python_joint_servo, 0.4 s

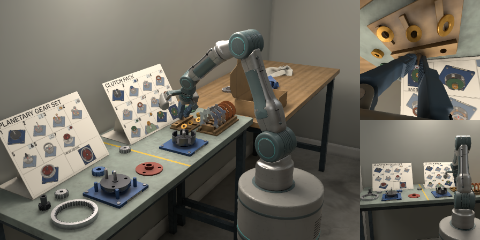R joints 17 18 111 -23 26 39, 584 -219 45, 37 -30 -88, 61 79 -1, 10. Torso joints 19. Base. Camera -450 1593 838, 46 -81 -36, -87 -49 -2
arm.servo_j([0.304, 0.318, 1.930, -0.403, 0.454, 0.681])
arm.gripper.move(0.010)
torso.move(0.019)
base.move(0.000, 0.000, 0.000)

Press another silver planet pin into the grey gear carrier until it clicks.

arm.servo_j([0.299, 0.284, 1.909, -0.367, 0.506, 0.644])
arm.gripper.move(0.000)
